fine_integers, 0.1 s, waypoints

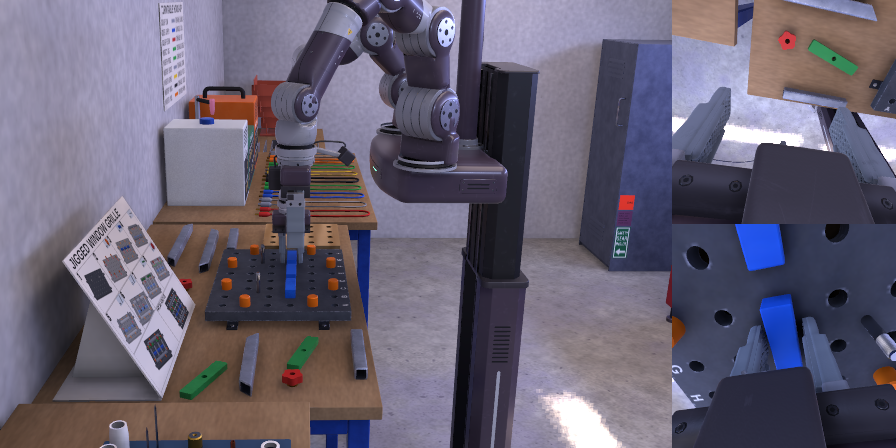R 339 -139 50, -1 0 -100, 100 0 -1, 34. L 322 434 301, 0 0 -100, 0 -100 0, 94. Base. Camera 310 1671 692, -4 -96 -29, -100 4 2
33929,-13851,4985,-22146,-22247,73,3442,32245,43350,30063,31399,-1,-31,9400,0,0,0

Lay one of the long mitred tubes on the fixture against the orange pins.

35020,-14122,8520,-23811,-20478,22,4342,32241,43336,30071,31408,-2,-14,9400,11,-35,5
